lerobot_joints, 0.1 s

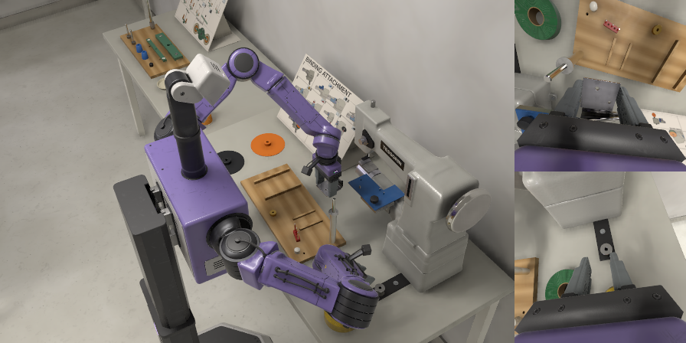R joints 96 59 42 129 -5 64 86, 455 -224 117, 64 3 -77, 4 -100 0, 34. L joints 122 14 41 98 107 61 -133, 490 79 211, 0 0 -100, -9 100 0, 59. Torso joints 826. Base. Camera -204 -1096 1627, 26 67 -70, 91 -42 -6
{"right_j1.pos": 96.2, "right_j2.pos": 59.4, "right_j3.pos": 41.6, "right_j4.pos": 129.1, "right_j5.pos": -4.5, "right_j6.pos": 64.4, "right_j7.pos": 86.3, "right_grip.pos": 37, "left_j1.pos": 121.8, "left_j2.pos": 14.3, "left_j3.pos": 41.4, "left_j4.pos": 98.0, "left_j5.pos": 106.7, "left_j6.pos": 60.5, "left_j7.pos": -132.7, "left_grip.pos": 63, "t1.pos": 825.6, "forward.pos": 0.0, "left.pos": 0.0, "turn_left.pos": 0.0}

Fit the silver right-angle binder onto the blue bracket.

{"right_j1.pos": 96.2, "right_j2.pos": 59.5, "right_j3.pos": 41.6, "right_j4.pos": 129.0, "right_j5.pos": -4.5, "right_j6.pos": 64.2, "right_j7.pos": 86.3, "right_grip.pos": 37, "left_j1.pos": 117.4, "left_j2.pos": 8.0, "left_j3.pos": 44.8, "left_j4.pos": 81.9, "left_j5.pos": 109.5, "left_j6.pos": 69.1, "left_j7.pos": -141.3, "left_grip.pos": 52, "t1.pos": 825.6, "forward.pos": 0.0, "left.pos": 0.0, "turn_left.pos": 0.0}
